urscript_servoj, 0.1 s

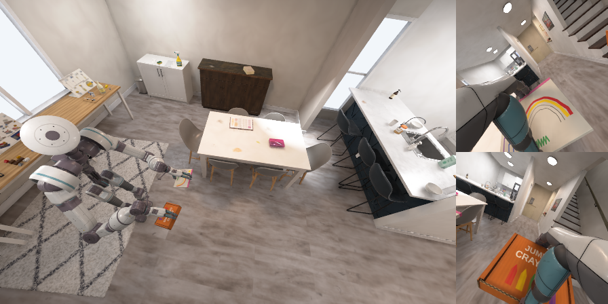R joints 35 27 -21 115 13 -75 38, 734 -175 286, 32 13 -94, 94 -9 31, 119, tips 22 -20 148, 30 137 149, 6 135 153. L joints 36 20 -24 114 -4 -84 30, 735 172 283, 31 14 -94, -94 -8 -33, 119, tips 22 26 145, 31 -138 149, 7 -138 152. Torso joints 555. Base. Camera 1184 -450 1660, -5 61 -79, 98 19 8
servoj([0.6110, 0.4644, -0.3669, 1.9992, 0.2197, -1.3029, 0.6567]) # right
rq_move(0) # right
set_thumb([0.022, -0.020, 0.148]) # right
set_index([0.030, 0.137, 0.149]) # right
set_middle([0.006, 0.135, 0.153]) # right
servoj([0.6348, 0.3436, -0.4139, 1.9868, -0.0727, -1.4601, 0.5175]) # left
rq_move(0) # left
set_thumb([0.022, 0.026, 0.145]) # left
set_index([0.031, -0.138, 0.149]) # left
set_middle([0.007, -0.138, 0.152]) # left
set_torso([0.555])
set_base([0.000, 0.000, 0.0000])

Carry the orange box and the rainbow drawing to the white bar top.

servoj([0.6123, 0.4638, -0.3673, 1.9937, 0.2211, -1.3008, 0.6555]) # right
set_thumb([0.020, -0.010, 0.150]) # right
set_index([0.029, 0.125, 0.153]) # right
set_middle([0.006, 0.123, 0.155]) # right
servoj([0.6367, 0.3423, -0.4149, 1.9813, -0.0725, -1.4589, 0.5170]) # left
set_thumb([0.018, 0.017, 0.147]) # left
set_index([0.030, -0.123, 0.153]) # left
set_middle([0.006, -0.123, 0.155]) # left
set_base([0.008, -0.001, 0.0008])
